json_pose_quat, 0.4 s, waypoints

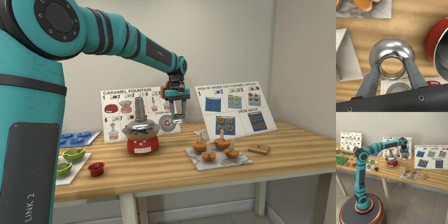R 771 -18 145, 0 0 -100, -77 64 0, 47. Base. Camera 34 -339 337, 87 44 -21, 44 -89 -6
{"arm": {"position": [0.771, -0.018, 0.145], "rotation": [0.001, -0.423, 0.906, -0.001], "gripper": 0.047}, "base": [0.000, 0.000, 0.000]}

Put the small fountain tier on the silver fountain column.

{"arm": {"position": [0.752, 0.005, 0.247], "rotation": [0.000, -0.423, 0.906, -0.001], "gripper": 0.037}}
